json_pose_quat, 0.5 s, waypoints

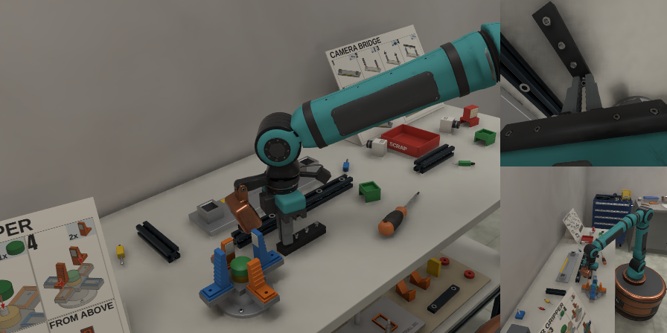R 504 481 38, 0 0 -100, -97 23 0, 8. Camera -116 944 620, 75 -47 -47, -57 -81 -9
{"arm": {"position": [0.504, 0.481, 0.038], "rotation": [0.001, 0.621, -0.783, 0.000], "gripper": 0.008}}

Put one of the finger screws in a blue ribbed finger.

{"arm": {"position": [0.505, 0.497, 0.111], "rotation": [0.001, 0.632, -0.775, 0.000], "gripper": 0.000}}
